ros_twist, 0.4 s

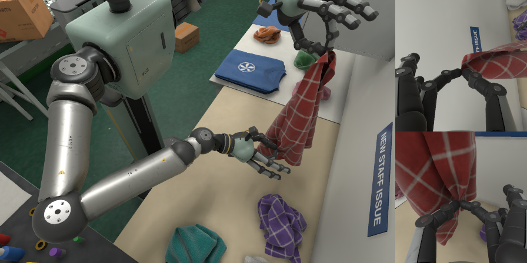R 611 -68 1019, 82 49 -31, 51 -86 1, 0, tips 0 -11 144, 23 78 145, 0 5 144, -23 78 145. L 614 -6 1338, 78 -45 -43, -37 22 -90, 0, tips 0 11 144, 23 -77 145, 0 -6 144, -23 -77 145. Base. Camera 590 -463 1592, -32 49 -81, 87 49 -4

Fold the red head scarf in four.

right_twist: {linear: {x: -0.016, y: -0.040, z: 0.029}, angular: {x: -0.29, y: -0.10, z: 0.20}}
right_gripper: {position: 0.000}
right_thumb: {thumb_x: 0.000, thumb_y: 0.000, thumb_z: 0.000}
right_index: {index_x: 0.000, index_y: 0.000, index_z: 0.000}
right_middle: {middle_x: 0.000, middle_y: 0.000, middle_z: 0.000}
right_ring: {ring_x: 0.000, ring_y: 0.000, ring_z: 0.000}
left_twist: {linear: {x: -0.012, y: 0.034, z: -0.011}, angular: {x: 0.03, y: 0.06, z: -0.03}}
left_gripper: {position: 0.000}
left_thumb: {thumb_x: 0.000, thumb_y: 0.000, thumb_z: 0.000}
left_index: {index_x: 0.000, index_y: 0.000, index_z: 0.000}
left_middle: {middle_x: 0.000, middle_y: 0.000, middle_z: 0.000}
left_ring: {ring_x: 0.000, ring_y: 0.000, ring_z: 0.000}
cmd_vel: {linear: {x: 0.000, y: 0.000}, angular: {z: 0.000}}
